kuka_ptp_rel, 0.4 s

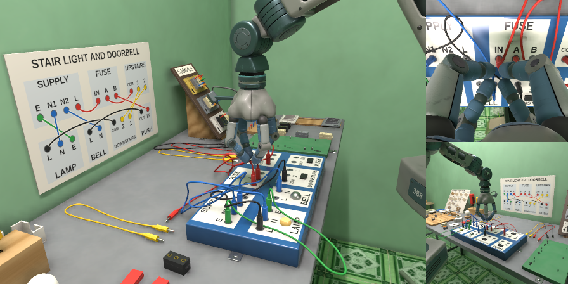R joints -35 86 24 100 0 56 119, 447 -211 117, 0 0 -100, -98 -18 0, 13, tips 0 -17 155, 17 0 155, 0 16 154, -16 0 155. Torso joints 573. Base. Camera 651 449 396, -16 -93 -33, -98 18 -5

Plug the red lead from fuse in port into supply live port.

PTP_REL {A1 -2.20, A2 0.01, A3 0.42, A4 -8.10, A5 -0.04, A6 7.51, A7 -8.05}
GRIP(24.9)
SET_thumb({thumb_x 0.0, thumb_y -1.3, thumb_z 0.7})
SET_index({index_x 2.2, index_y 0.0, index_z 0.7})
SET_middle({middle_x 0.0, middle_y 2.2, middle_z 1.0})
SET_ring({ring_x -2.3, ring_y 0.0, ring_z 0.8})
SET_torso({t1 1.6})
